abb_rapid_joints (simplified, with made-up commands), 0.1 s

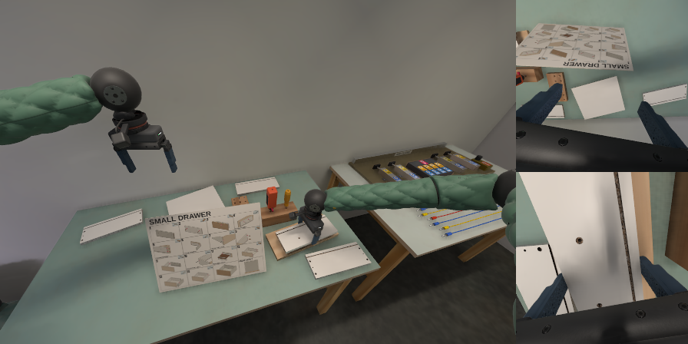R joints 81 50 -114 115 -110 65 -41, 627 -226 70, 0 0 -100, 93 37 0, 100. L joints 99 68 -84 131 101 -98 64, 567 302 485, 0 0 -100, 0 100 0, 110. Torso joints 830. Base. Camera 150 1 801, 78 0 -62, 0 -100 0
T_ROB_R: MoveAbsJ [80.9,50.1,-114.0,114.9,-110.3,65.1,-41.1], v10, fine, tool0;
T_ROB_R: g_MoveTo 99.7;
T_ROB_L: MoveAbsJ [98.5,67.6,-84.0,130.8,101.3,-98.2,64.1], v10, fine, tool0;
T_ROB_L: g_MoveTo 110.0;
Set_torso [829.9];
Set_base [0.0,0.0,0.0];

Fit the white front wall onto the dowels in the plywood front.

T_ROB_R: MoveAbsJ [80.0,49.7,-114.1,114.2,-111.1,64.4,-41.0], v150, fine, tool0;
T_ROB_R: g_MoveTo 89.7;
